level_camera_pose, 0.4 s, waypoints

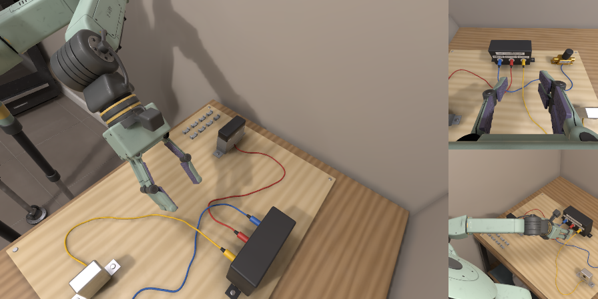R -46 379 226, 58 68 -44, -61 0 -79, 59. Base. Camera 530, 7 76 65, 100 -9 0
R488595307558568456439500421059 B500500500

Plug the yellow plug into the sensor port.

R488594307559567455439500421080
